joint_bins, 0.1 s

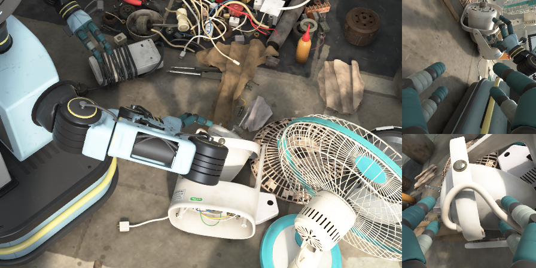R joints 70 53 -123 131 1 -103 -98, 397 -279 157, 68 -48 -55, -73 -43 -54, 82, tips 19 -50 131, 19 48 131, -19 49 131, -19 -49 131. L joints 48 67 -82 106 145 -42 62, 386 110 191, 0 -91 -41, -31 -39 87, 59, tips 18 38 131, 19 -38 131, -19 -38 131, -19 38 131. Torso joints 16. Camera -311 -932 1629, 41 38 -83, 72 -70 4

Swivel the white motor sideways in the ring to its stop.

128 128 128 132 128 124 128 188 128 128 128 128 128 128 128 128 128 128 128 128 128 128 128 128 128 128 128 136 128 128 128 128 128 128 128 128 128 128 128 128 128
